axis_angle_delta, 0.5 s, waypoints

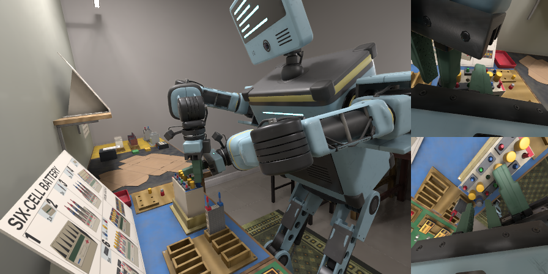R 464 -45 160, 0 0 -100, -54 -84 0, 23. L 480 -109 159, 95 -23 -22, -24 -97 0, 0. Base. Camera 674 485 408, -41 -88 -22, -89 44 -10

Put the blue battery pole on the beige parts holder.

right position: 0.1 0.0 -1.3; rotation: 0.39 -0.05 0.92 0.9
left position: 0.0 0.1 -1.3; rotation: 0.34 0.89 -0.31 2.6; gripper: 0.0
base: 0.0 0.0 0.0
